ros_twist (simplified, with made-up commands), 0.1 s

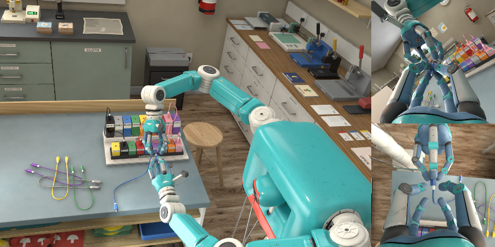R 429 -321 233, -3 43 -90, 76 -58 -30, 33, tips 0 -24 123, 23 0 123, 0 23 123, -23 0 123. L 426 -280 218, 8 -96 25, -100 -8 0, 7, tips 0 11 123, 13 0 123, 0 -10 122, -9 0 123. Base. Camera 688 744 1123, -26 -78 -56, -96 24 12

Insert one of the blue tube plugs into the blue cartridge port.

right_twist: {linear: {x: 0.000, y: 0.009, z: -0.008}, angular: {x: 1.42, y: 0.14, z: -0.01}}
right_gripper: {position: 0.034}
right_thumb: {thumb_x: 0.000, thumb_y: 0.000, thumb_z: 0.000}
right_index: {index_x: 0.000, index_y: 0.000, index_z: 0.000}
right_middle: {middle_x: 0.000, middle_y: 0.000, middle_z: 0.000}
right_ring: {ring_x: 0.000, ring_y: 0.000, ring_z: 0.000}
left_twist: {linear: {x: 0.000, y: 0.000, z: 0.000}, angular: {x: 0.00, y: 0.00, z: 0.00}}
left_gripper: {position: 0.000}
left_thumb: {thumb_x: 0.000, thumb_y: 0.000, thumb_z: 0.000}
left_index: {index_x: 0.000, index_y: 0.000, index_z: 0.000}
left_middle: {middle_x: 0.000, middle_y: 0.000, middle_z: 0.000}
left_ring: {ring_x: 0.000, ring_y: 0.000, ring_z: 0.000}
cmd_vel: {linear: {x: 0.000, y: 0.000}, angular: {z: 0.00}}
